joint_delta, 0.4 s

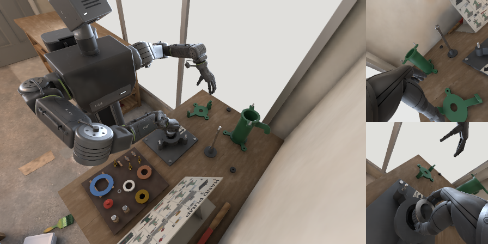R joints 95 0 -118 107 57 -31 45, 327 170 94, 0 0 -100, 12 99 0, 38, tips 13 13 104, 20 66 105, 5 61 105, -9 36 47, -19 35 43. L joints -53 47 70 134 76 -76 3, 294 457 205, 0 0 -100, -100 0 0, 81, tips 13 10 103, 18 -89 104, 3 -89 105, -11 -90 102, -24 -88 86. Torso joints 718. Base. Camera 717 -216 839, -40 50 -77, 71 70 7

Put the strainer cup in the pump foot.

R491496498493490504498485t501510499i499494499m500494498r500500500l500500500 L500500500499500500499500 B500500500
